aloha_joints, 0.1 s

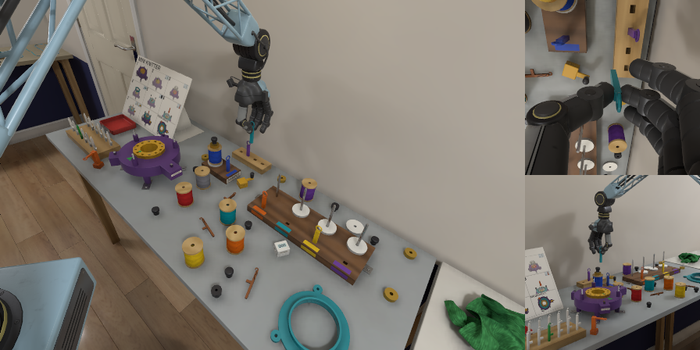R joints 30 44 -13 81 10 51 8, 688 -495 198, 5 -6 -100, 60 -80 7, 3, tips 0 -9 174, 30 26 178, 0 17 176, -30 26 178. Torso joints 513. Base. Camera -113 -321 645, 75 -22 -63, -22 -97 8
[0.524, 0.776, -0.222, 1.417, 0.183, 0.895, 0.141, 0.02, 0.000, -0.009, 0.174, 0.030, 0.026, 0.178, 0.000, 0.017, 0.176, -0.030, 0.026, 0.178, 0.513, 0.000, 0.000, 0.000]

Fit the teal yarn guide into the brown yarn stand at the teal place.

[0.582, 0.706, -0.217, 1.541, 0.187, 0.849, 0.067, 0.00, 0.000, -0.001, 0.171, 0.030, 0.027, 0.179, 0.000, 0.005, 0.171, -0.030, 0.026, 0.178, 0.513, 0.000, 0.000, 0.000]
